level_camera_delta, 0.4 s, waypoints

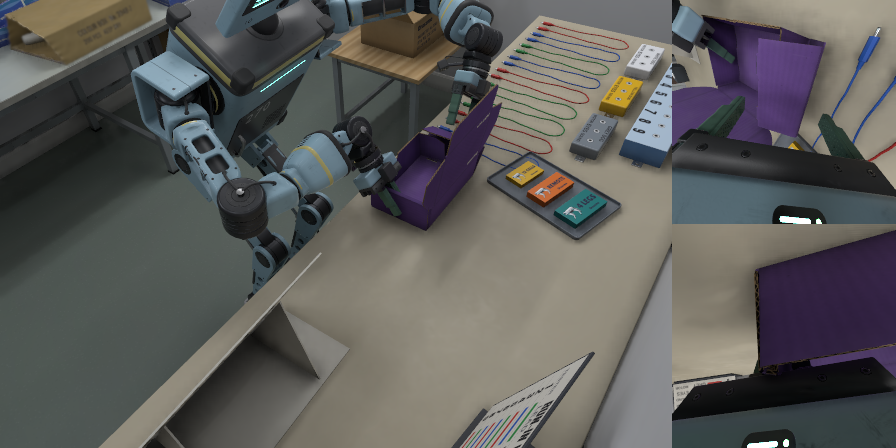R 88 880 892, 49 79 -37, 60 0 80, 16. L 260 807 1111, -29 76 -57, 53 63 57, 103. Base. Camera 913, -5 72 69, 100 7 0

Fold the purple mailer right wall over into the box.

R501517498499500499508 L501501499500500500500 B500500500
